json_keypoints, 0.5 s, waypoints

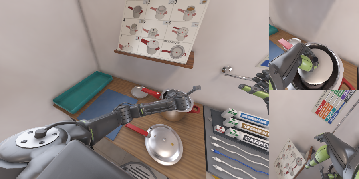R 457 -205 474, 59 79 16, 79 -61 10, 96, tips 15 -12 123, 21 106 124, 4 106 125, -13 107 122, -28 104 102. L 599 -52 163, 46 -38 -80, -65 -76 -1, 8, tips 16 -30 124, 15 -61 125, 6 -45 63, -10 -43 56, -22 -42 51. Base. Head 26 44. Camera 97 34 645, 65 32 -69, 44 -90 0
{"right": {"points": [386.5, -300.0, 455.1, 411.4, -169.7, 468.1, 503.0, -240.0, 479.6], "thumb": [14.9, -12.0, 123.1], "index": [21.1, 105.6, 124.2], "middle": [3.9, 106.3, 125.3], "ring": [-12.5, 106.7, 121.6], "little": [-28.1, 104.4, 102.2]}, "left": {"points": [544.3, -6.7, 259.1, 590.0, -63.0, 162.5, 608.2, -41.7, 162.7], "thumb": [16.2, -30.0, 124.1], "index": [15.4, -61.2, 125.4], "middle": [6.4, -44.8, 62.7], "ring": [-10.1, -43.0, 55.6], "little": [-21.9, -41.7, 51.1]}, "base": [0.0, 0.0, 0.000], "head": [0.451, 0.762]}

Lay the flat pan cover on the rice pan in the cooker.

{"right": {"points": [386.5, -300.6, 455.2, 411.4, -170.3, 468.0, 502.9, -240.6, 479.7]}, "left": {"points": [543.9, -7.8, 250.8, 592.1, -61.3, 154.4, 605.1, -46.0, 154.5], "thumb": [19.8, -57.9, 113.1], "index": [20.6, -34.0, 113.2], "middle": [6.4, -44.3, 63.0], "ring": [-10.4, -42.5, 55.8], "little": [-21.2, -40.8, 51.8]}}
